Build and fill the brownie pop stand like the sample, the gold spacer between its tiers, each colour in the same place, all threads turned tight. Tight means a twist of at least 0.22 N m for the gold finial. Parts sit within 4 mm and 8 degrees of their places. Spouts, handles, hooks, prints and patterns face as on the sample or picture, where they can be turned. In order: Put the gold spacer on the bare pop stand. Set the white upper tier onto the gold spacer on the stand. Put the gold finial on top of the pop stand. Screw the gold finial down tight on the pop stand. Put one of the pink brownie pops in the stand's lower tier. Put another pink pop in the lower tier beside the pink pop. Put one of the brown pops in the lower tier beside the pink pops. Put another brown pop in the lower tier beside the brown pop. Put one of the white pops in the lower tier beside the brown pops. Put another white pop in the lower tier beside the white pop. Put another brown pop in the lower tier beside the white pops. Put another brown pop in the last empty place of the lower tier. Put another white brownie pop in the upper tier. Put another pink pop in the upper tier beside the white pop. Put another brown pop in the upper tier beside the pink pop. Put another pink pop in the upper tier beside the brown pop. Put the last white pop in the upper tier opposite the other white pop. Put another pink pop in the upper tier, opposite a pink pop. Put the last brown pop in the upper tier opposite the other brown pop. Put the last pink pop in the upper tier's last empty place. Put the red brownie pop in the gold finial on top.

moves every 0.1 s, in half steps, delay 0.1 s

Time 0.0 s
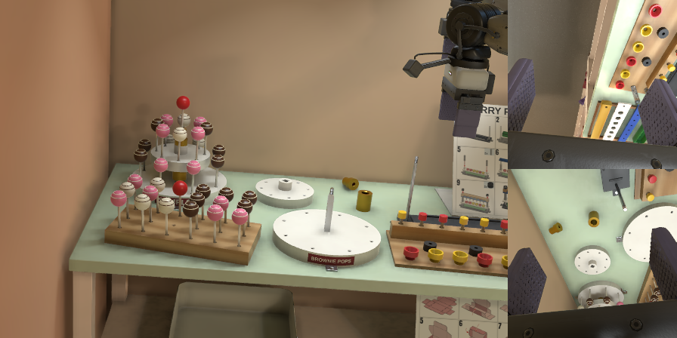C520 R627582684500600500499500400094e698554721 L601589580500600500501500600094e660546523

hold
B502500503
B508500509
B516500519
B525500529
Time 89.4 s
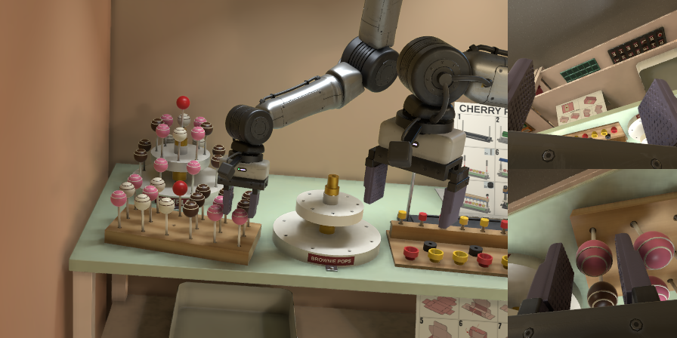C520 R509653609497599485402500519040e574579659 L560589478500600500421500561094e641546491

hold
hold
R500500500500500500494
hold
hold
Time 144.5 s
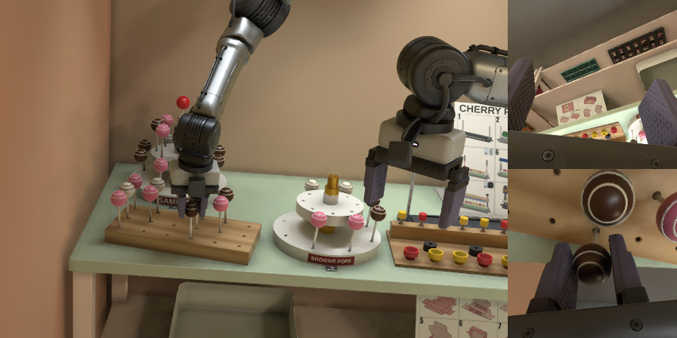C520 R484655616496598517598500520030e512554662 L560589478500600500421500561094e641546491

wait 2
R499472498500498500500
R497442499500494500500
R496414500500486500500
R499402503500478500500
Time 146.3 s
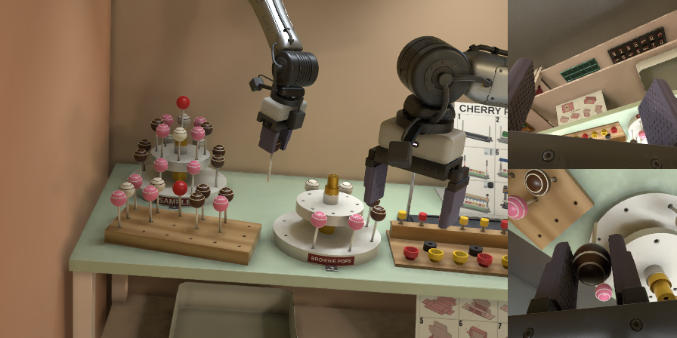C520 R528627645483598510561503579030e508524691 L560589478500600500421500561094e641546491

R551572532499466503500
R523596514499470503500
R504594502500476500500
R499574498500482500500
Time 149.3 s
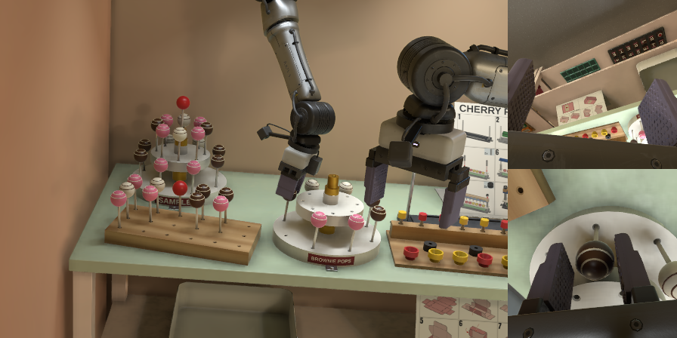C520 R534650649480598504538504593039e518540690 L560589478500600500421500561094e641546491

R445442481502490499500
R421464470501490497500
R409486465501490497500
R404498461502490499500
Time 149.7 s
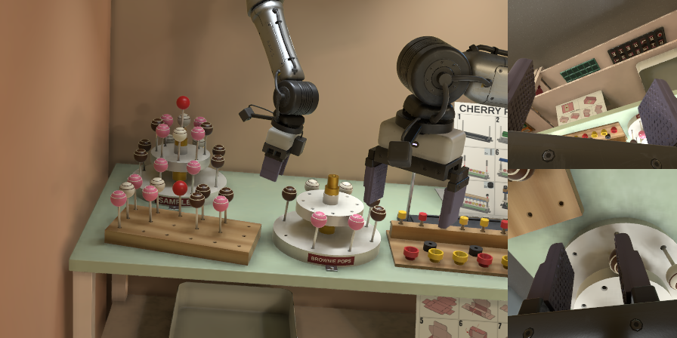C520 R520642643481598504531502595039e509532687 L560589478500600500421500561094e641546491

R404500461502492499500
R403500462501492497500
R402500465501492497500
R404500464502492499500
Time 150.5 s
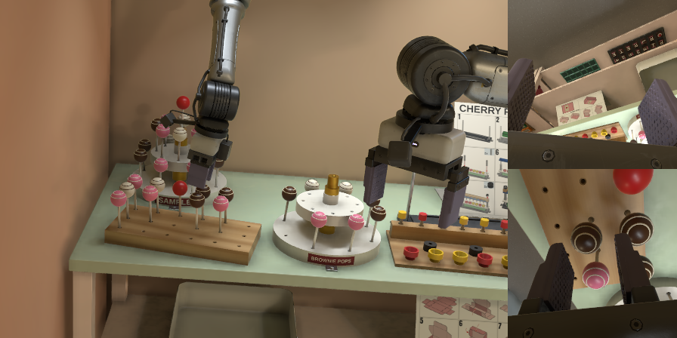C520 R484645629483599503520500598039e502533675 L560589478500600500421500561094e641546491

R491506496
R498500501
hold
R502504499
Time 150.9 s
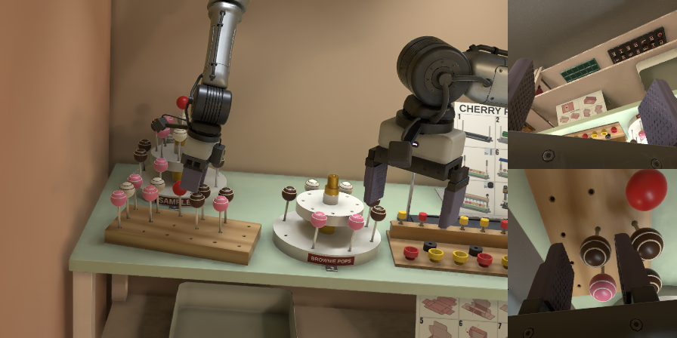C520 R482645629483599503519500598039e502534674 L560589478500600500421500561094e641546491

R507522500501500497500
R510540501501500494500
R509546499500500496500
R504538500498500497500
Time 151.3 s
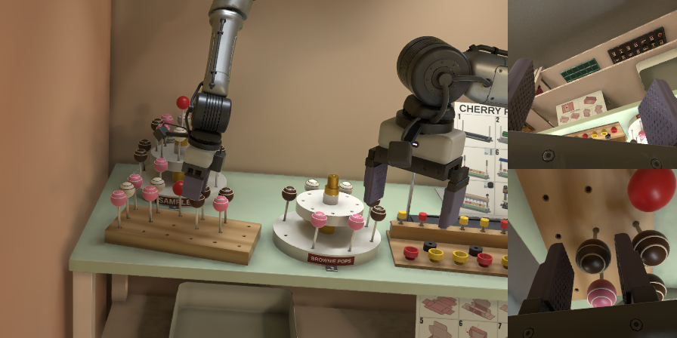C520 R484652629486599503519500598039e503539672 L560589478500600500421500561094e641546491

R502522499
R501508497500500500500
hold
R498498501500500500494
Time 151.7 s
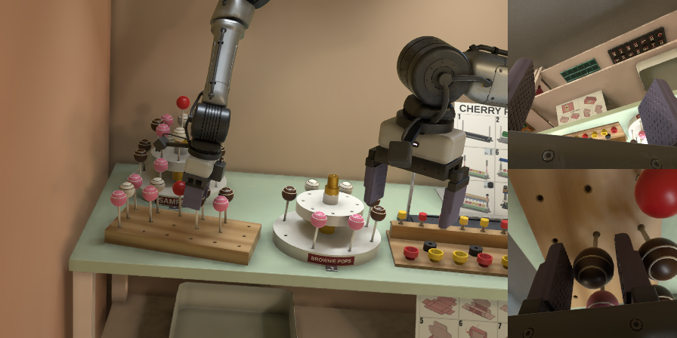C520 R484655629486599503519500598039e504541670 L560589478500600500421500561094e641546491

hold
hold
hold
hold
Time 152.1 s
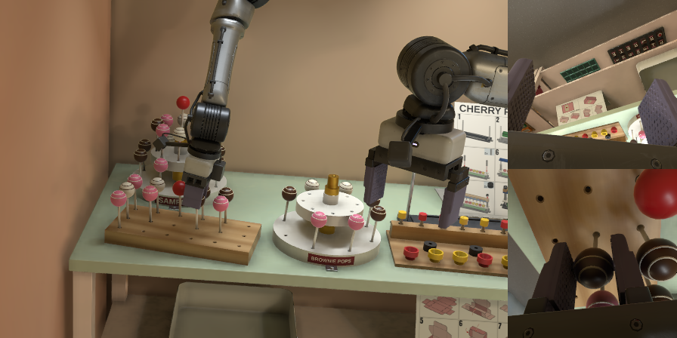C520 R484655629487599503519500598033e504541671 L560589478500600500421500561094e641546491

hold
hold
hold
R500500500500500500497
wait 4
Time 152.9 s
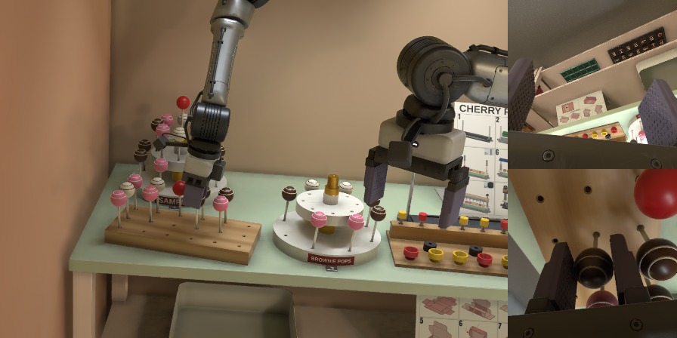C520 R484655629487599503519500598032e504541671 L560589478500600500421500561094e641546491

hold
R500474500
R500446500500498500500
R497416502501494502500
R500402500501492502500
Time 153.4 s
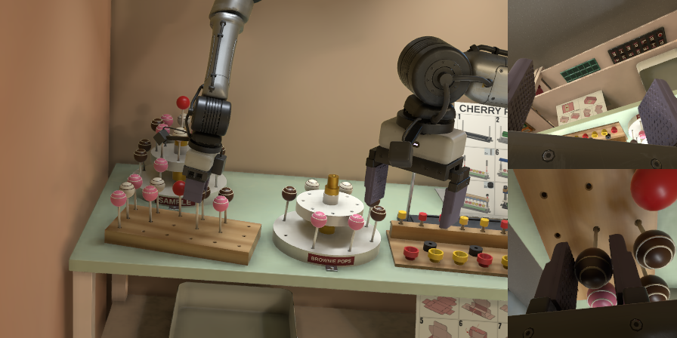C520 R484647629486599503518500598031e501533675 L560589478500600500421500561094e641546491

R512396500499490503500
R529402501499488503500
R562436501499486503500
R593470500499488503500
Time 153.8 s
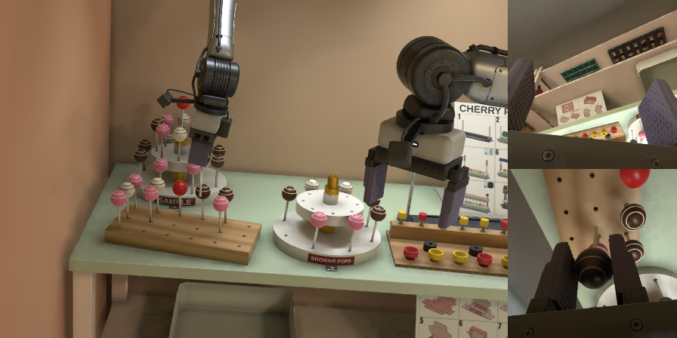C520 R486629629484599502512500599031e498520680 L560589478500600500421500561094e641546491

R613496499500488500500
R613504499500488500500
R612508500499490503500
R613510502499490503500
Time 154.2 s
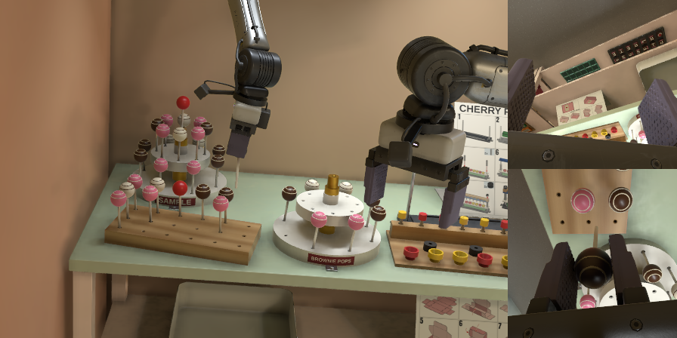C520 R510625629482598500502501600031e501522683 L560589478500600500421500561094e641546491

R609520500499488503500
R597536500499488503500
R567568500499488503500
R533592500501488502500
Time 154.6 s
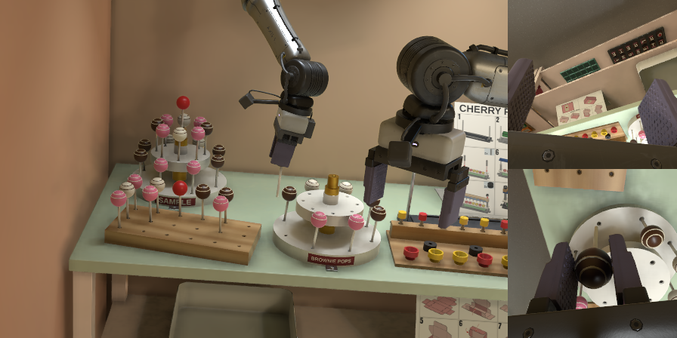C520 R532631629480598498494501600031e509536683 L560589478500600500421500561094e641546491

R509590499501490502500
R502572499498494501500
R499542503
R501514502500498500500
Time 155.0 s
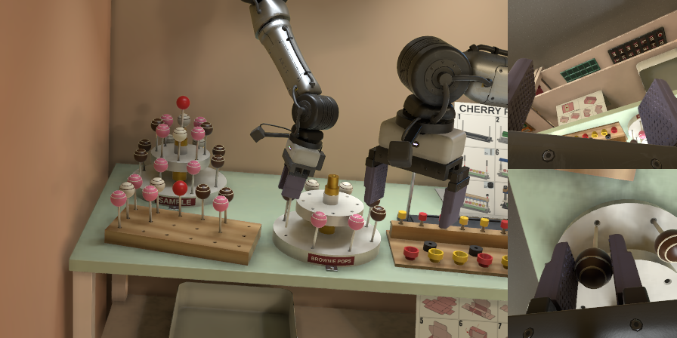C520 R534649629479598496487501599031e514545680 L560589478500600500421500561094e641546491

hold
hold
hold
R500504500
R500510500
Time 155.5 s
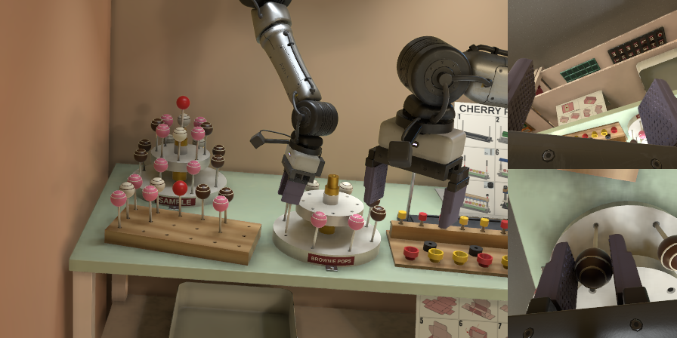C520 R534649629479598496487501599031e514545680 L560589478500600500421500561094e641546491

R500514500
R500516500
R499516498
R499516498
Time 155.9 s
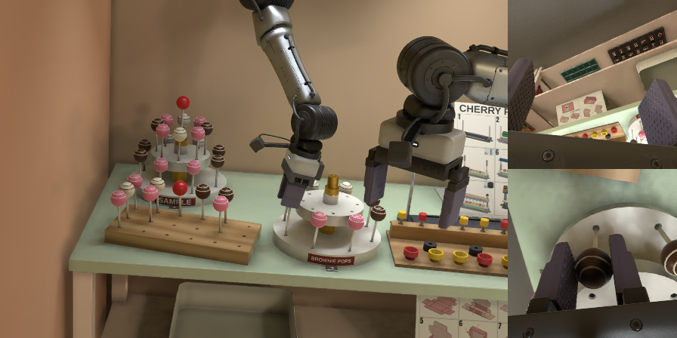C520 R534652629479598496487501599031e516548679 L560589478500600500421500561094e641546491

R500516500
R498514501
R500508500
hold
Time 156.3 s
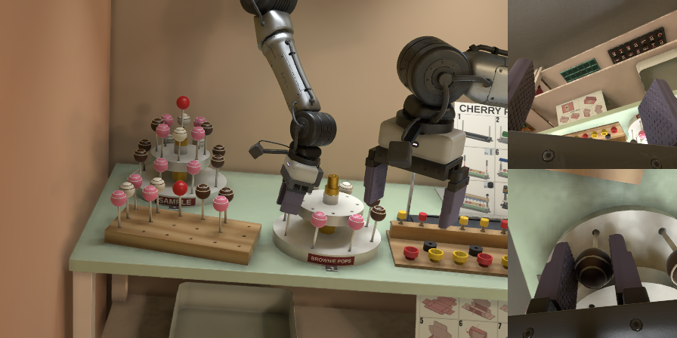C520 R534655629479598496487501599031e517549678 L560589478500600500421500561094e641546491

hold
R500500500500500500509
hold
hold
hold
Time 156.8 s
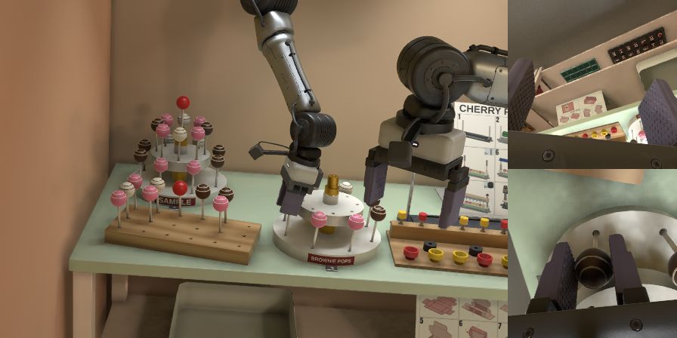C520 R534655629479598496487501599038e517549678 L560589478500600500421500561094e641546491

hold
hold
R498496501500502500500
R496470500500504500500
R485442502500508500500
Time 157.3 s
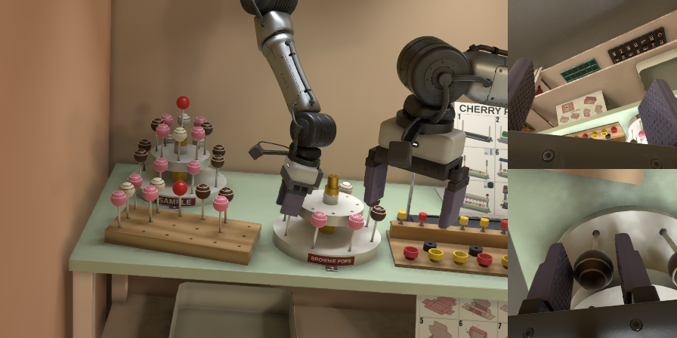C520 R534655629479598496487501599040e517549678 L560589478500600500421500561094e641546491

R451438505502512499500
R415454509501516497500
R391476508499516498500
R385490509500514500500
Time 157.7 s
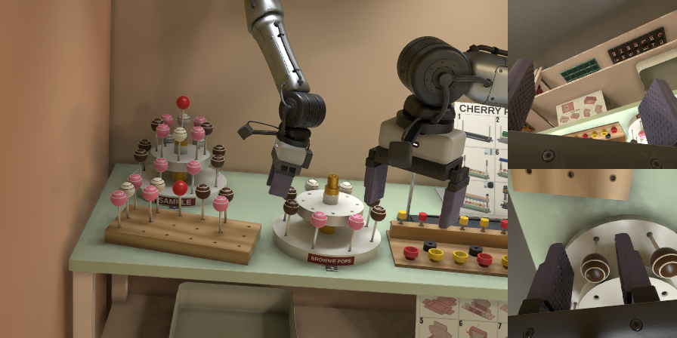C520 R524644630479598498495501600040e510539681 L560589478500600500421500561094e641546491

R388498510502514499500
R385500509501516497500
R385502509499516498500
R388502510500514500500
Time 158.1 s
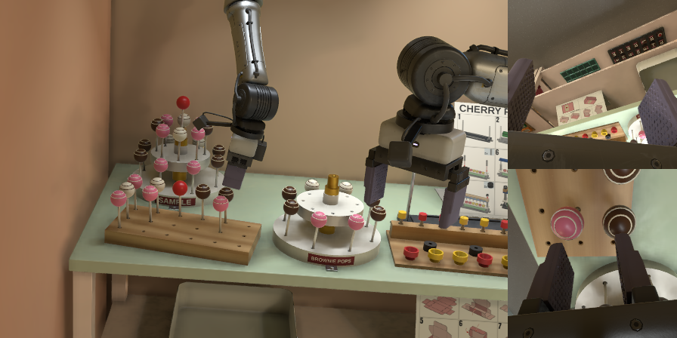C520 R497643632481598501508501600040e502531678 L560589478500600500421500561094e641546491

R388500510500514500500
R385500509500516500500
R386502511502514499500
R388502510501514497500
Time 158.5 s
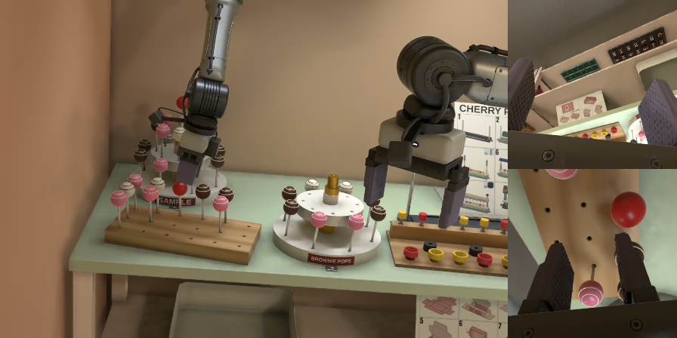C520 R473643634481598503519500598040e499530674 L560589478500600500421500561094e641546491

R388502510499512498500
R394504508500512500500
R419508507500512500500
R447512503500512500500
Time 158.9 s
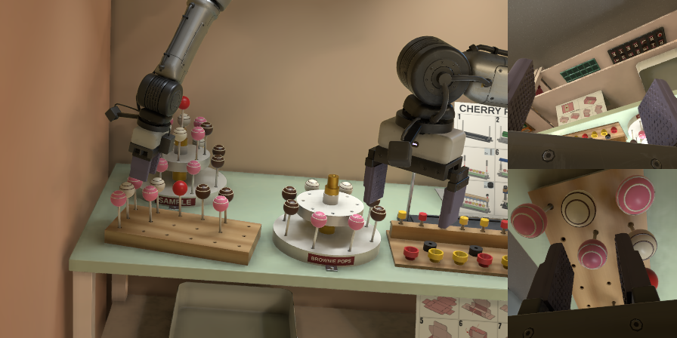C520 R451644636483598505528500596040e498535665 L560589478500600500421500561094e641546491

R476510503
R494506502
hold
hold
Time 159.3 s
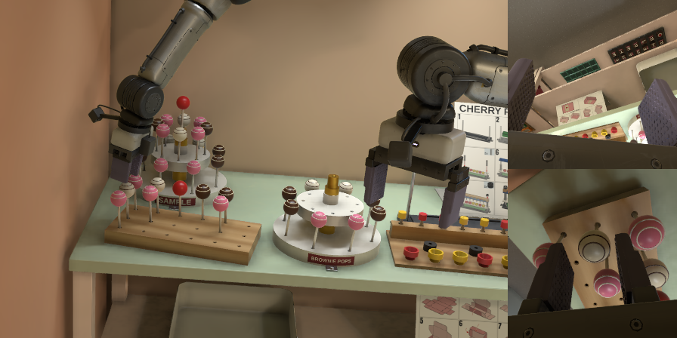C520 R446646636483598505531500595040e498538662 L560589478500600500421500561094e641546491

R505522497500500496500
R508540497498500494500
R508548495498500494500
R504540500
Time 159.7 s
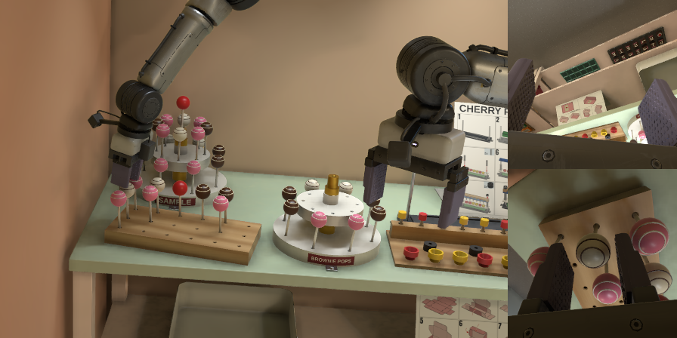C520 R447650636486599505531500595040e499542659 L560589478500600500421500561094e641546491

R502524499
hold
hold
R498498501500500500494
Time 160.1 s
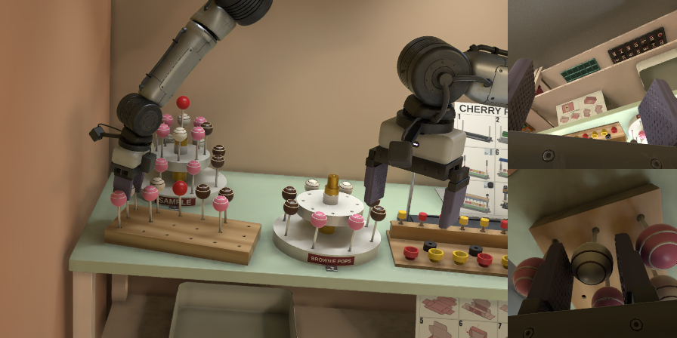C520 R447655636487599505531500595040e502547654 L560589478500600500421500561094e641546491

hold
hold
hold
hold
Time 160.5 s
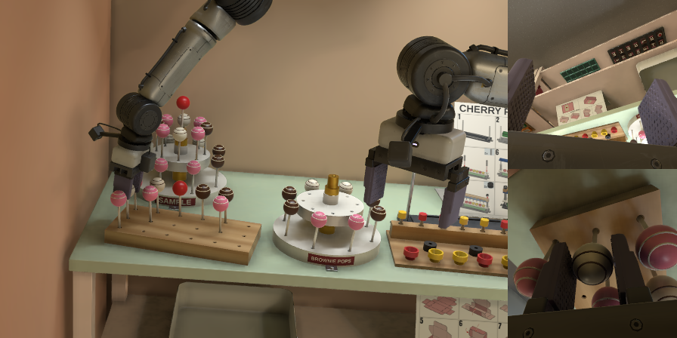C520 R447655636487599505531500595034e502547654 L560589478500600500421500561094e641546491

hold
R500500500500500500496
hold
hold
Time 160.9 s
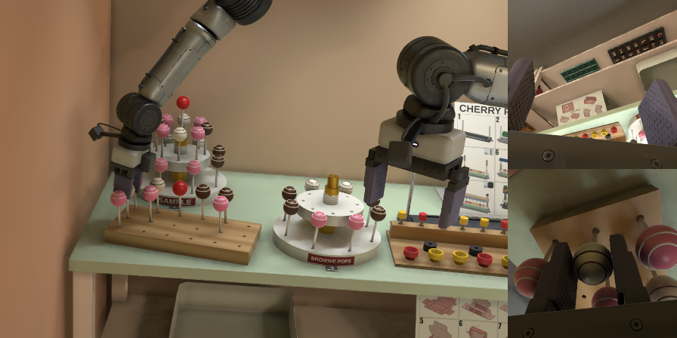C520 R447655636487599505531500595031e502547654 L560589478500600500421500561094e641546491

hold
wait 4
R500474500
R497444499500502500500
R495414503500506500500
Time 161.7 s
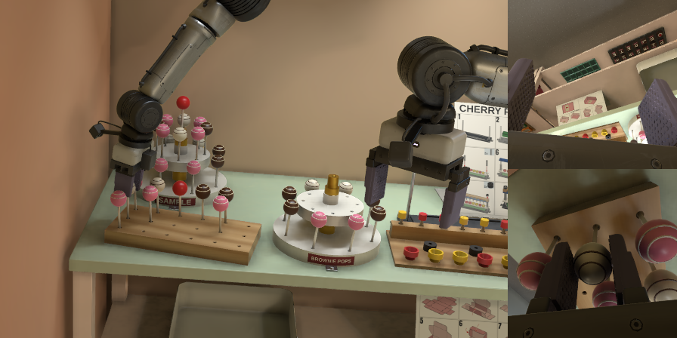C520 R447650636487599505532500595030e500542659 L560589478500600500421500561094e641546491

R501400502498510501500e467406564
R514394500498512501500
R531400497498512501500
R566432491500512500500
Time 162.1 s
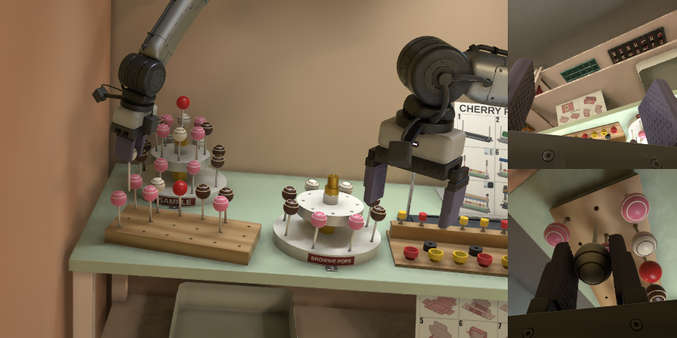C520 R449631636486599505538501593030e495527669 L560589478500600500421500561094e641546491

R595466489501512502500
R613490487500512500500
R612498490498510501500
R612500490500510500500
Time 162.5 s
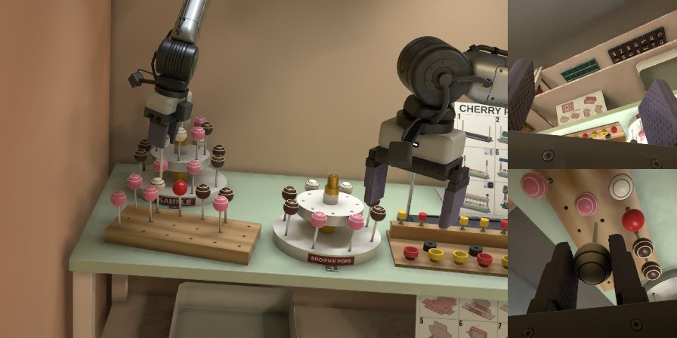C520 R471624633485599506546501589030e495515679 L560589478500600500421500561094e641546491

R614502489500510500500
R613502487500512500500
R611502488499512503500
R611500488499510503500
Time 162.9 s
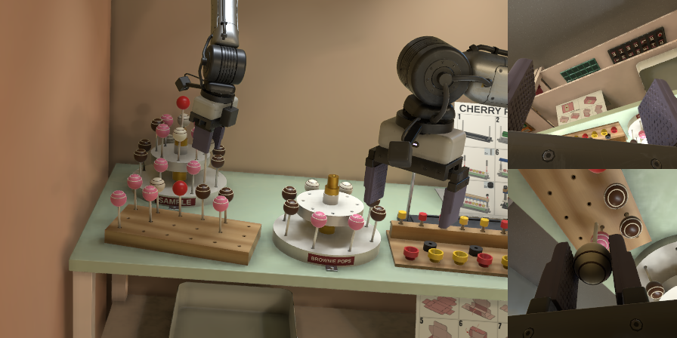C520 R494625631484598507553502585030e497517681 L560589478500600500421500561094e641546491

R613500487500510500500
R611500488500510500500
R611500488500512500500
R611500488499510503500
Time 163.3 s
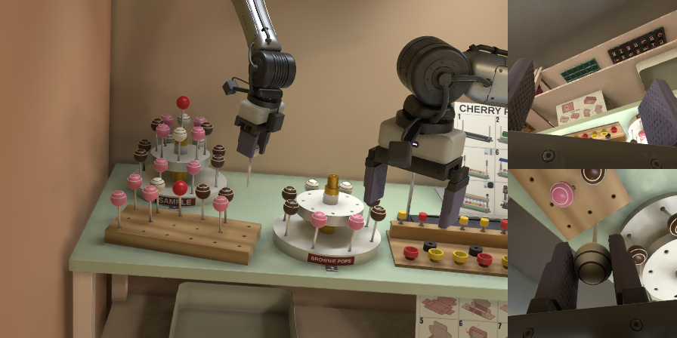C520 R515625629484598508558503581030e499522681 L560589478500600500421500561094e641546491

R610500487499510503500
R613502487500510500500
R613502487500510500500
R611506488501510502500e547574484
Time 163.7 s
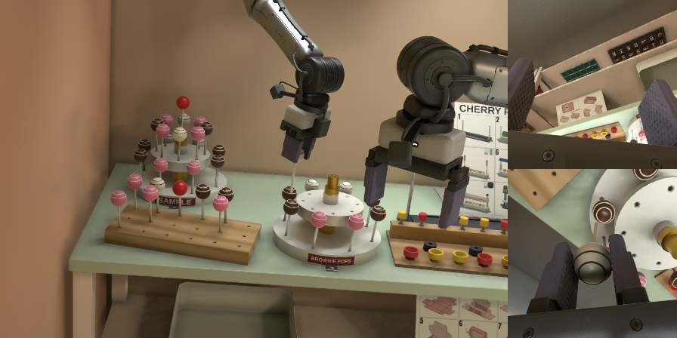C520 R538625626484598509564504576030e506534680 L560589478500600500421500561094e641546491

R605514490499510503500
R577532491498510501500
R546546497500508500500
R516534499
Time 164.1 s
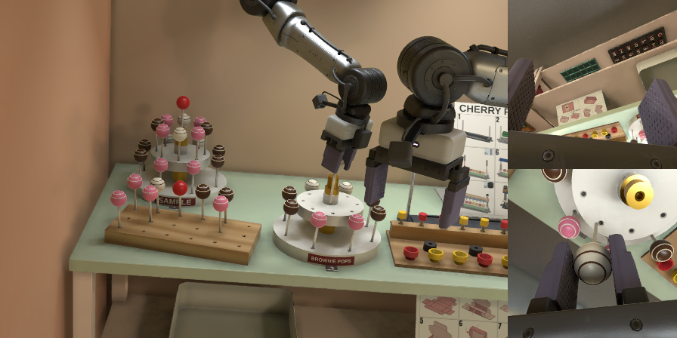C520 R557629624483598510570505572030e516549677 L560589478500600500421500561094e641546491

R504512500500502500500
hold
hold
R501504497
